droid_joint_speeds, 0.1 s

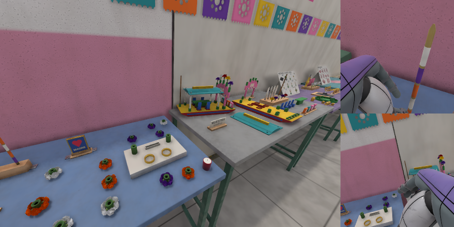R joints 127 119 -51 110 -34 72 -160, 310 -366 409, 17 76 -63, 98 -5 21, 96, tips 15 -12 123, 21 106 124, 4 106 125, -13 107 122. L joints 72 64 0 53 65 -53 32, 594 665 135, 56 -32 -76, -55 -83 -6, 11, tips 15 -28 124, 15 -65 125, 6 -44 74, -10 -40 66. Torso joints 295. Base. Head -6 26. Camera 211 -9 448, 90 -9 -43, -10 -99 0

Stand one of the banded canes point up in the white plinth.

[0.00, 0.00, 0.00, 0.00, 0.00, 0.00, 0.00, 0.00, 0.000, 0.000, 0.000, 0.000, 0.000, 0.000, 0.000, 0.000, 0.000, 0.000, 0.000, 0.000, 0.28, -0.13, -0.16, -0.09, -0.14, -0.03, 0.00, 0.97, 0.000, -0.010, 0.000, 0.000, 0.010, 0.000, 0.000, 0.000, 0.000, 0.000, 0.000, 0.000, 0.000, 0.000, 0.000, 0.00, 0.00, 0.00]
